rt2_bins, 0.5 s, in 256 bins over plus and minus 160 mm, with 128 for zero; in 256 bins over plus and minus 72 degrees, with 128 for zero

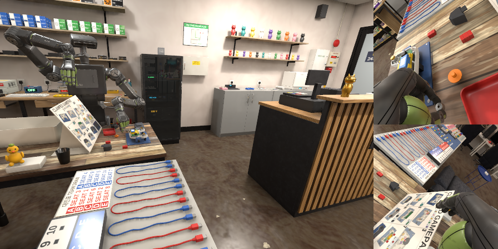R 424 -45 1106, 0 0 -100, 100 0 0, 96, tips 15 -12 123, 21 106 124, 4 106 125, -13 107 122, -28 104 102. L 456 215 766, 0 1 -100, -98 -22 0, 2, tips 16 -35 124, 16 -59 125, 7 -45 63, -10 -43 56, -22 -42 51. Base. Camera 1747 137 1244, -86 40 -32, 41 91 4

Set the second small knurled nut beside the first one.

0 128 128 128 128 128 128 0 128 128 128 128 128 128 128 128 128 128 128 128 128 128 128 128 127 124 128 128 128 255 128 128 128 128 128 128 128 128 128 128 128 128 128 128 128 128 128 128
